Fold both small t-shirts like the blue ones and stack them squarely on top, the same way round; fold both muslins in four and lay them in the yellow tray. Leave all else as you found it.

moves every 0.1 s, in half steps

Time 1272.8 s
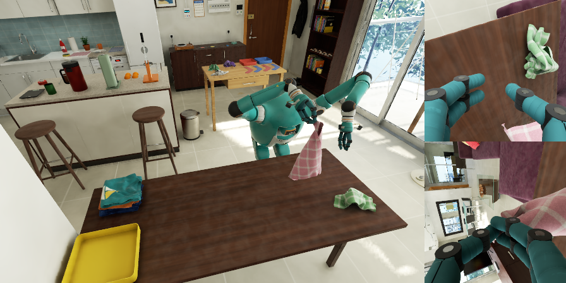C536 R614628472533542416484591539000t500497644i512502646m488508646e528637523 L684694502493587451488450414026t500522645i512479647m488479647e733624587

hold
hold
hold
hold
hold
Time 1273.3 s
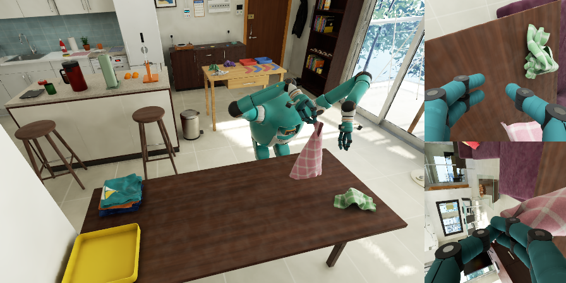C536 R614628472533542416484591539000t500497644i512502646m488508646e528637523 L684694502493587451488450414026t500522645i512479647m488479647e733624587

hold
hold
hold
hold
hold
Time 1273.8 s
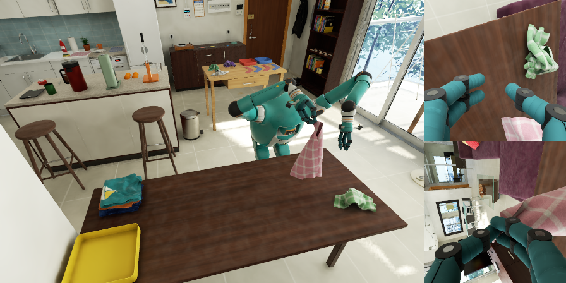C536 R614628472533542416484591539000t500497644i512502646m488508646e528637523 L684694502493587451488450414026t500522645i512479647m488479647e733624587

hold
hold
hold
hold
hold
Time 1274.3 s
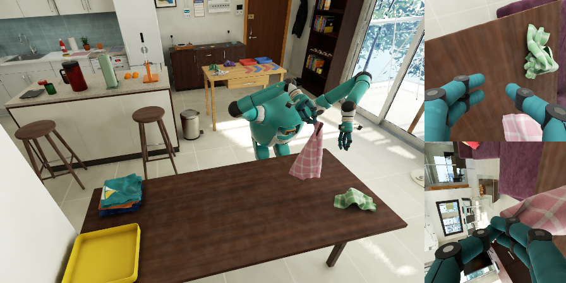C536 R614628472533542416484591539000t500497644i512502646m488508646e528637523 L684694502493587451488450414026t500522645i512479647m488479647e733624587

hold
hold
hold
hold
hold
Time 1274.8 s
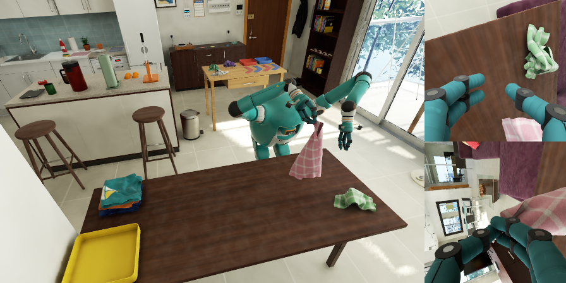C536 R614628472533542416484591539000t500497644i512502646m488508646e528637523 L684694502493587451488450414026t500522645i512479647m488479647e733624587

hold
hold
B500497500
B500494500
B499490500
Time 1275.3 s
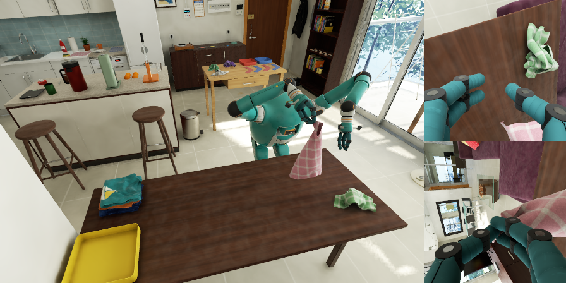C536 R612628471533542416484591539000t500497644i512502646m488508646e526637523 L683694501493587451488450414026t500522645i512479647m488479647e732624587

B498486500
R497500501 B498482501
B498479501
B498475500
B498472500
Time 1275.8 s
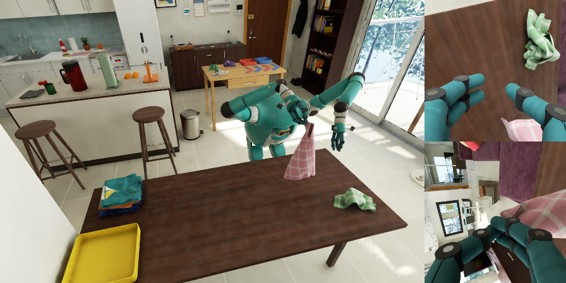C536 R601628470533542416484591539000t500497644i512502646m488508646e516637522 L672694500493587451488450414026t500522645i512479647m488479647e722624586

B498470501
B498468501
B497466501
B497464500
B497463500
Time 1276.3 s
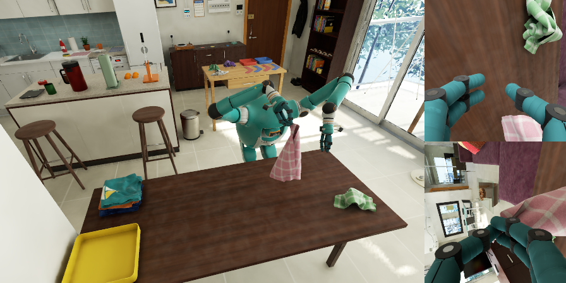C536 R583628468534542416484591539000t500497644i512502646m488508646e499637519 L654694498493587451488450414026t500522645i512479647m488479647e705624584

B497462501
B496461501
B496461501
B497462501
B497462501
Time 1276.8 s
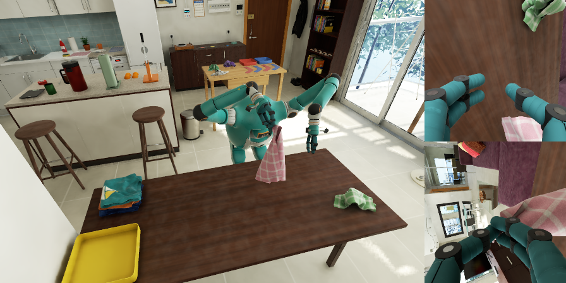C536 R563628466534542416484591539000t500497644i512502646m488508646e478637517 L633694496493587451488450414026t500522645i512479647m488479647e684624582

B497463500
B497465500
B497467501
B497468501
B498471501
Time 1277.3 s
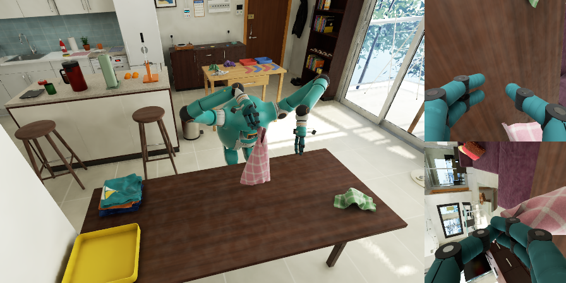C536 R545628464534542416484591539000t500497644i512502646m488508646e460637514 L615694494493587451489450414026t500522645i512479647m488479647e665624580

B498474500
B498477500
B498480500
B499484501
B499488501
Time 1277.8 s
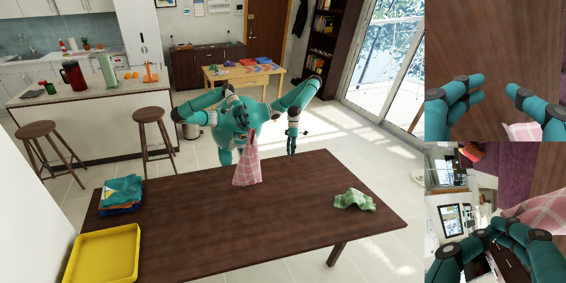C536 R534628462534542416484591539000t500497644i512502646m488508646e448637513 L604694493493587451489450414026t500522645i512479647m488479647e653624579

B499491500
hold
hold
hold
hold
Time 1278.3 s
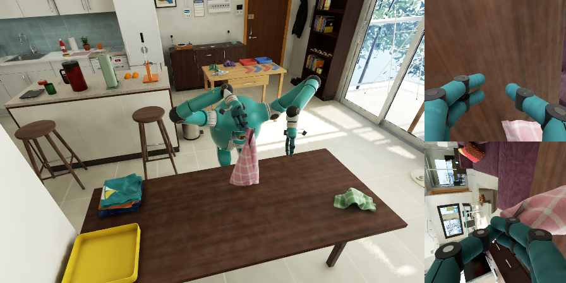C536 R533628462534542416484591539000t500497644i512502646m488508646e446637513 L603694493493587451489450414026t500522645i512479647m488479647e651624579

hold
hold
L505498498498500499500
L511494497496502498500
L516488495495502497500e507500513
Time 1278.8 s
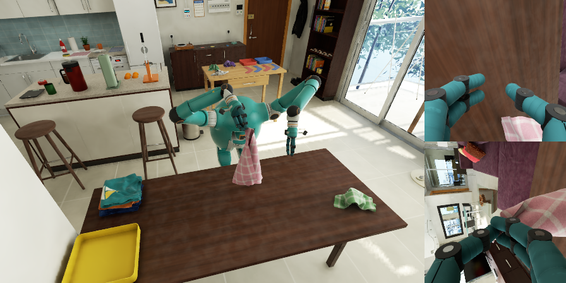C536 R533628462534542416484591539000t500497644i512502646m488508646e446637513 L604693493494586449487449415026t500522645i512479647m488479647e652625579

L522484494490504497500e506498519
L527482492489504496500e510502524
L533478491488506493500e513504526
L540476490486506492500e516506529
L542472491483508493500e518508533
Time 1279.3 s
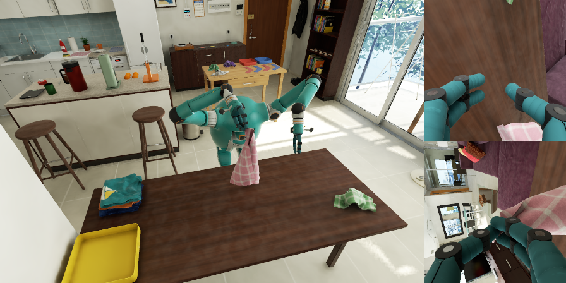C536 R533628462534542416484591539000t500497644i512502646m488508646e446637513 L613687490495580440480440422026t500522645i512479647m488479647e655625586

L543472492482510492500e520512534
L546472491482510490500e522516535
L545474493481510489500e522520535
L545474493479512488500e525524534
L542474494480514487500e527528533
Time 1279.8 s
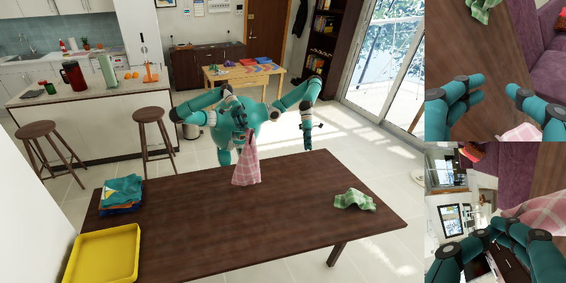C536 R533628462534542416484591539000t500497644i512502646m488508646e446637513 L625679488495568427467430437026t500522645i512479647m488479647e661631596

L538478493480516487500e527532529
L532482492480518487500e528536524
L525484491480520487500e528538520
L517488489478520486500e527542513
L509490489477522483500e526542510
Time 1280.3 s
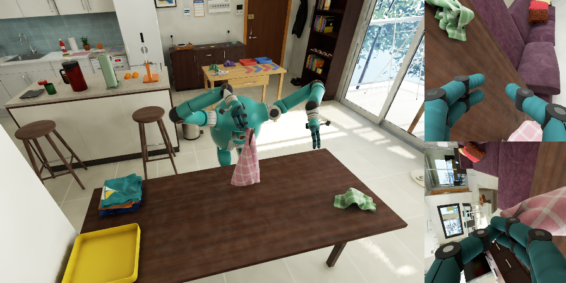C536 R533628462534542416484591539000t500497644i512502646m488508646e446637513 L632675485489554417448425459026t500522645i512479647m488479647e669641602

L498494487477524483500e524544502
L488496484478526481500e524544493
L477496483478528481500e522544485
L468496483478528481500e518538480
L457496483478530479500e516536475
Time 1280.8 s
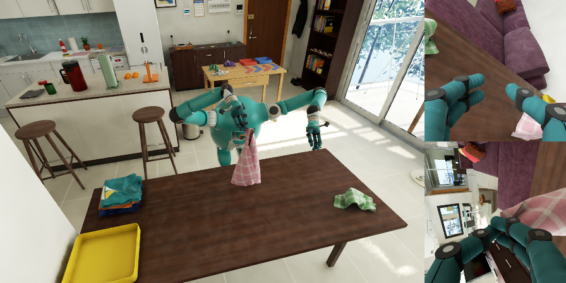C536 R533628462534542416484591539000t500497644i512502646m488508646e446637513 L626673481475539412428432490026t500522645i512479647m488479647e675652599

L450496484476530478500
L443496487476530478500
L438496489479530477500e505522462
L434494491477530476500e503516461
L423490494475534475500e501510457
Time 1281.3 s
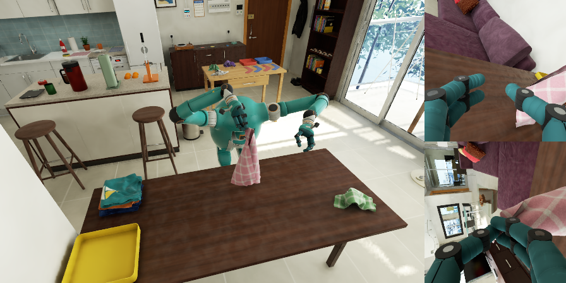C536 R533628462534542416484591539000t500497644i512502646m488508646e446637513 L609671478457528414417451526026t500522645i512479647m488479647e678659590

L426494498478532474500e498506458
L434494500479526477500e496502461
L436494504478526479500e494498465
L439496507479524479500e492496466
L443496508481522480500e491494467
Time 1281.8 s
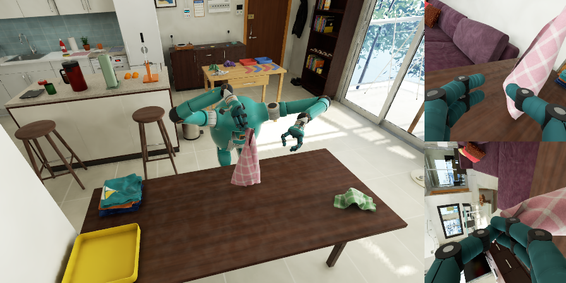C536 R533628462534542416484591539000t500497644i512502646m488508646e446637513 L591670479443522421418477553026t500522645i512479647m488479647e677660580

L448496508483520481500e492490473
L456498510485518482500e492490477
L462498511485516485500e492490482
L468500508488512489500e494494483
L476500507491510491500e493492487
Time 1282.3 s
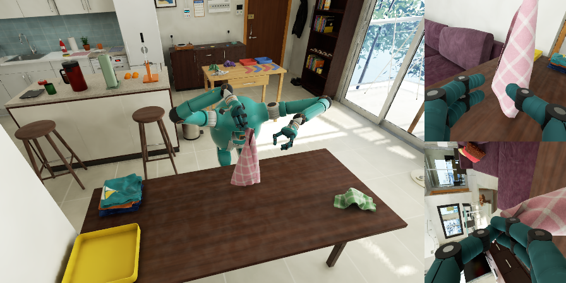C536 R533628462534542416484591539000t500497644i512502646m488508646e446637513 L580669481435521427425496566026t500522645i512479647m488479647e675657574

L484500505493508492500
L489498503496504495500
L495500502
hold
hold
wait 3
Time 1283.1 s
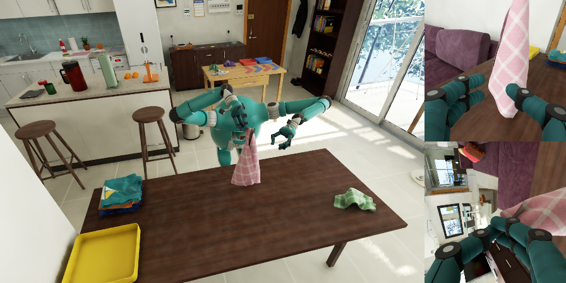C536 R533628462534542416484591539000t500497644i512502646m488508646e446637513 L578669482433521429427500568026t500522645i512479647m488479647e674657572

R496494498507488495500
R491490495514476492500
R488486493517470489500
R489486494517470489500
R492486493516470488500
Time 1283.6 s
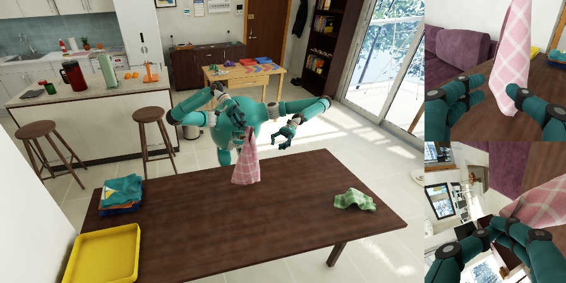C536 R531625462555549432481586547000t500497644i512502646m488508646e441640514 L578669482433521428427500568026t500522645i512479647m488479647e674657572

R492486493516470488500
R492488493517470489500
R490488492517472489500
R492488493516472488500
R493488496515470490500
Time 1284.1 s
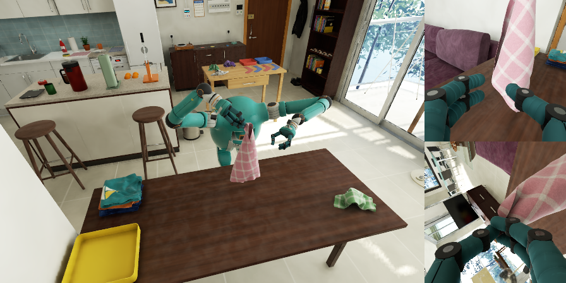C536 R529621461575550458476581554000t500497644i512502646m488508646e440644512 L578669482433521428427500568026t500522645i512479647m488479647e674657572

R492488493516470491500e514504487
R492488493517472489500
R494488494517472489500
R494490494515472490500
R497494496508482493500
